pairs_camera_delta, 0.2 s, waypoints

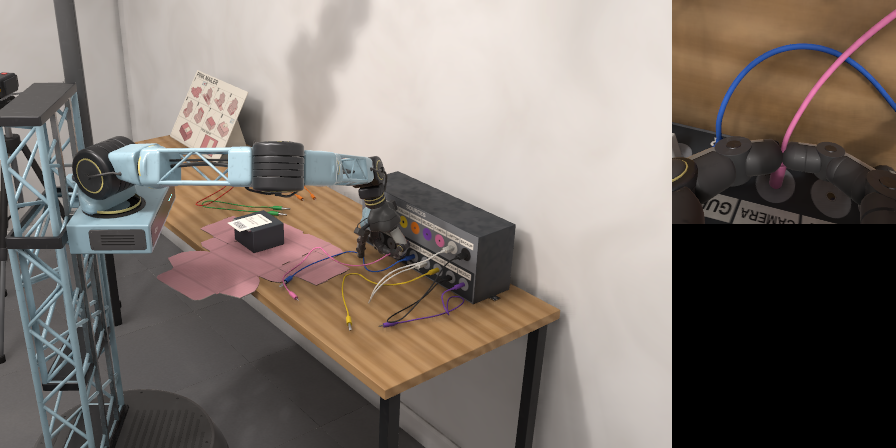R 163 91 2357, 29 85 45, -65 -17 74, 0, tips 0 -13 156, 30 105 171, 0 8 159, -30 95 176. Base. Camera 1112, 0 -91 -42

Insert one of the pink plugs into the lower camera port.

position x=+8 y=-4 z=+7 rotation rx=-0.3 ry=+0.2 rz=-0.6 grip=+1 thumb thumb_x=+0 thumb_y=+17 thumb_z=-12 index index_x=+0 index_y=-8 index_z=+4 middle middle_x=+0 middle_y=-28 middle_z=-21 ring ring_x=+0 ring_y=-1 ring_z=+0 | base forward=+0 left=+0 turn_left=+0.0
